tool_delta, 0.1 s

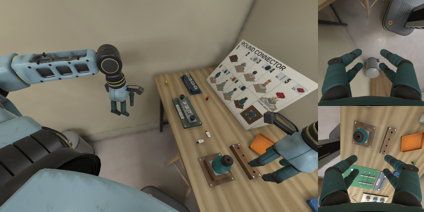R 296 347 92, 0 100 0, 88 0 47, 59, tips 19 -38 131, 19 38 131, -19 38 131, -19 -38 131. L -144 404 327, 0 100 0, -17 0 -98, 40, tips 18 28 131, 19 -28 131, -19 -28 131, -19 28 131. Base. Camera 1354, 0 77 64, 100 0 0

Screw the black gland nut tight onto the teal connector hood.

done
